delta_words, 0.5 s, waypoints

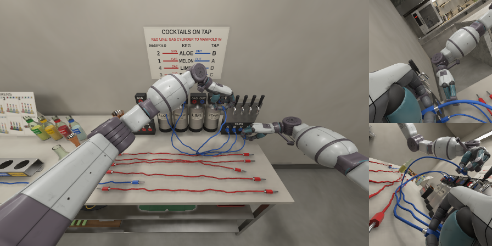R 378 557 565, -53 82 22, -83 -55 5, 1, tips 24 41 133, 27 70 136, 9 55 79. L 222 362 592, 25 97 0, -97 25 -6, 2, tips 24 -41 133, 27 -69 136, 9 -56 80. Base. Head 0 38. Camera 608, 0 61 79, 100 0 0

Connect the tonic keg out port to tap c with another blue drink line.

R left 2 down 11 away 24 tipaway 1 ccw 3 close 1t503520490i504481488m500500500 L right 8 down 11 away 26 tipaway 1 cw 3 tipright 1 close 2t503481490i504518488m500500500 B500500500
